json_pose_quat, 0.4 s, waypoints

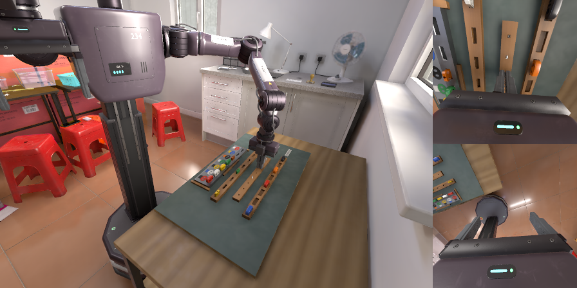R 373 -239 421, 0 0 -100, 0 -100 0, 110. L 468 357 41, 0 0 -100, 97 26 0, 2. Base. Camera 841 -242 536, -64 58 -50, 66 75 3
{"right": {"position": [0.373, -0.239, 0.421], "rotation": [0.000, 1.000, 0.000, -0.001], "gripper": 0.110}, "left": {"position": [0.468, 0.357, 0.041], "rotation": [0.001, 0.608, 0.794, 0.001], "gripper": 0.002}, "base": [0.000, 0.000, 0.000]}

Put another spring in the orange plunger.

{"left": {"position": [0.465, 0.356, 0.059], "rotation": [0.001, 0.608, 0.794, 0.000], "gripper": 0.004}}
